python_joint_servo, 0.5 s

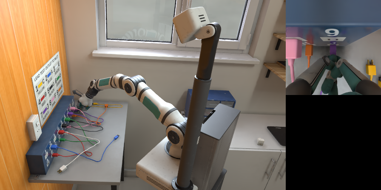R joints 9 65 52 -146 -44 -103, 878 -29 36, 43 33 -84, -18 -88 -44, 12, tips 0 24 108, -23 9 81, 4 8 139, 4 -8 128, -10 -3 140. Torso joints 672. Base. Camera -285 824 944, 51 -71 -48, -80 -60 5
arm.servo_j([0.157, 1.130, 0.904, -2.544, -0.775, -1.805])
arm.gripper.move(0.012)
arm.move_thumb(0.000, 0.024, 0.108)
arm.move_index(-0.023, 0.009, 0.081)
arm.move_middle(0.004, 0.008, 0.139)
arm.move_ring(0.004, -0.008, 0.128)
arm.move_little(-0.010, -0.003, 0.140)
torso.move(0.672)
base.move(0.000, 0.000, 0.000)

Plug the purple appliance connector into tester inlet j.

arm.servo_j([0.157, 1.129, 0.906, -2.543, -0.774, -1.805])
arm.gripper.move(0.028)
arm.move_thumb(0.000, 0.028, 0.100)
arm.move_index(-0.020, 0.007, 0.094)
arm.move_middle(0.014, 0.019, 0.144)
arm.move_ring(0.009, -0.012, 0.122)
arm.move_little(-0.023, -0.008, 0.146)
